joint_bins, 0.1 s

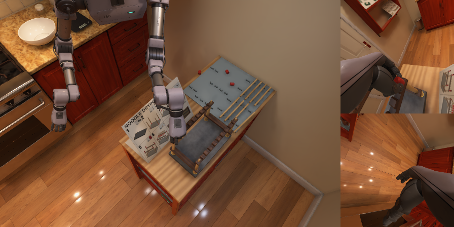R joints -17 23 97 -5 -69 0, 299 -495 46, -40 -46 -79, 91 -8 -41, 96, tips 15 -12 123, 26 105 124, 5 106 125, -16 106 122, -40 102 103. L joints 37 -17 68 -10 -68 -7, 679 110 234, 3 1 -100, -97 22 -3, 15, tips 14 -31 124, 22 -60 125, 5 -61 126, -12 -43 56, -28 -40 51. Torso joints 692. Base. Camera 1091 -29 1204, -49 14 -86, 28 96 0

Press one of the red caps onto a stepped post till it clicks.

128 128 128 128 128 128 255 128 128 128 128 128 128 128 128 128 128 128 128 128 128 128 128 128 128 128 128 128 43 129 129 128 128 128 128 128 128 128 128 128 128 128 128 128 128 128 128 128
